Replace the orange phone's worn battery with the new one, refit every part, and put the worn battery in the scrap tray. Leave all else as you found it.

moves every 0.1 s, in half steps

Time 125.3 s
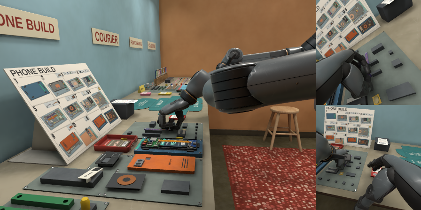C513 R549543483482585450405499533096t517487622i529606623m506607625r482607621e669502495 L508570453493600502600507498000t517462608i525445608m506456575r487460566e539517360

Lt500501500i500505500
Lt500499499i500501499
Lt501492495i499507495m500500498r500500498
Lt503484491i499511492m500500497r500500497
Lt504481489i499515490m500500497
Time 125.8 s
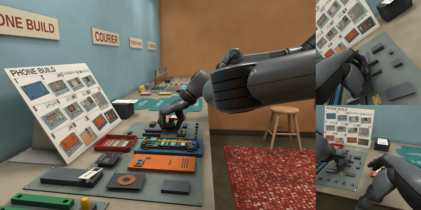C513 R549543483482585450405499533096t517487622i529606623m506607625r482607621e669502495 L508570453493600502600507498000t517462608i525446608m506456572r487460564e539517360

Lm500500497r500500497
Lm500500497r500500497
Li499516489m500500497
Lm500500497r500500497
hold
L500498500m500500497r500499497
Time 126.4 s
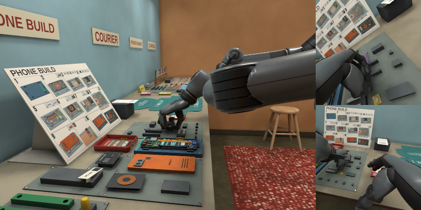C513 R549543483482585450405499533096t517487622i529606623m506607625r482607621e669502495 L508570453493600502600507498000t517462608i525446609m506456567r487460560e539517360

L500494500
L498486499m500500497r500499498
L500478500
L500482500
Lm500499499r500499499
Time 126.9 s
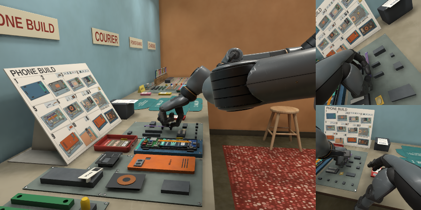C513 R549543483482585450405499533096t517487622i529606623m506607625r482607621e669502495 L508567453493600502600507498000t517462608i525446609m506456564r487458557e538516359

hold
hold
L502484490
L507470477
L514470450
